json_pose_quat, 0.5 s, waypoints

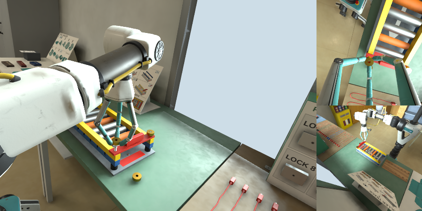R 426 -393 118, 1 0 -100, 100 -3 1, 24, tips 0 -18 199, 16 9 199, -16 9 199. Base. Camera 195 -814 453, 62 68 -38, 77 -61 16
{"arm": {"position": [0.426, -0.393, 0.118], "rotation": [0.004, 0.719, 0.695, 0.001], "gripper": 0.024, "thumb": [0.000, -0.018, 0.199], "index": [0.016, 0.009, 0.199], "middle": [-0.016, 0.009, 0.199]}, "base": [0.000, 0.000, 0.000]}

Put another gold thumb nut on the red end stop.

{"arm": {"position": [0.424, -0.393, 0.116], "rotation": [0.000, 0.711, 0.703, 0.002], "gripper": 0.009, "thumb": [0.000, -0.008, 0.196], "index": [0.005, 0.001, 0.194], "middle": [-0.004, -0.001, 0.194]}}
